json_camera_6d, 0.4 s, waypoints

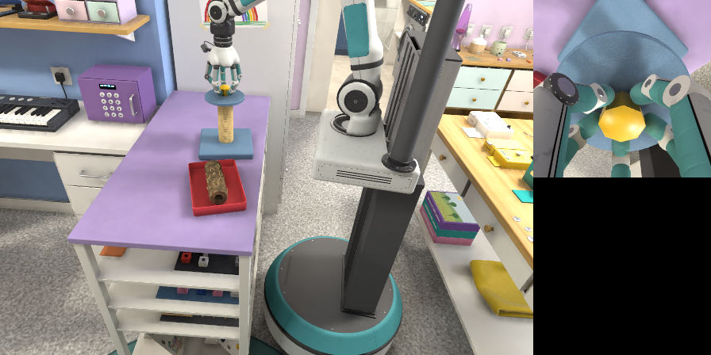R -147 -308 1212, -4 81 59, 99 11 -8, 36, tips 0 -25 146, 24 -8 146, 16 21 146, -16 20 146, -25 -9 146. Base. Camera 1505, 4 -81 -59
{"arm": {"position": [-0.147, -0.308, 1.212], "rotation": [0.128, -0.580, 0.804, 0.991, 0.109, -0.079], "gripper": 0.036, "thumb": [0.000, -0.025, 0.146], "index": [0.024, -0.008, 0.146], "middle": [0.016, 0.021, 0.146], "ring": [-0.016, 0.020, 0.146], "little": [-0.025, -0.009, 0.146]}, "base": [0.000, 0.000, 0.000]}

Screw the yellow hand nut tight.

{"arm": {"position": [-0.147, -0.308, 1.213], "rotation": [-0.233, -0.583, 0.778, 0.972, -0.106, 0.212], "gripper": 0.049, "thumb": [0.000, -0.032, 0.146], "index": [0.030, -0.010, 0.147], "middle": [0.020, 0.027, 0.146], "ring": [-0.020, 0.027, 0.146], "little": [-0.032, -0.010, 0.146]}, "base": [0.000, 0.000, 0.000]}
